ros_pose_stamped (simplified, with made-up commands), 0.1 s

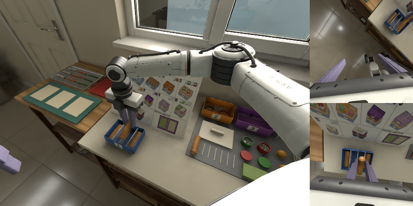R 523 -82 107, -1 0 -100, -75 -66 0, 26. L 363 251 295, 0 0 -100, 0 -100 0, 128. Base. Head -24 44. Camera 145 -33 580, 66 -29 -70, -41 -91 0
right_pose: {position: {x: 0.5226, y: -0.0816, z: 0.1075}, orientation: {x: 0.910, y: -0.415, z: -0.003, w: 0.000}}
right_gripper: {position: 0.0255}
left_pose: {position: {x: 0.3625, y: 0.2510, z: 0.2953}, orientation: {x: -1.000, y: 0.000, z: -0.001, w: 0.000}}
left_gripper: {position: 0.1280}
base: {forward: 0.0000, left: 0.0000, turn_left: 0.000}
head: {pan: -0.418, tilt: 0.769}

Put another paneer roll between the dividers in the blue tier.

right_pose: {position: {x: 0.5242, y: -0.0802, z: 0.1035}, orientation: {x: 0.910, y: -0.414, z: 0.000, w: -0.002}}
right_gripper: {position: 0.0253}
left_pose: {position: {x: 0.3623, y: 0.2512, z: 0.2946}, orientation: {x: -1.000, y: 0.000, z: 0.000, w: 0.000}}
base: {forward: 0.0001, left: 0.0000, turn_left: 0.000}
head: {pan: -0.416, tilt: 0.768}
